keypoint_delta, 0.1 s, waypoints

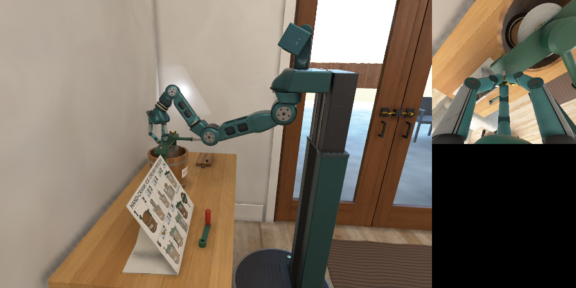R -262 409 1191, 1 100 0, 97 -1 26, 10, tips 0 -11 152, 11 7 153, -13 8 152. Base. Camera 710, 0 33 94, 100 -1 0

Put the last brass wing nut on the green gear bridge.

R499502500510500503491500498t501507496i489496495m515497493 B500500499
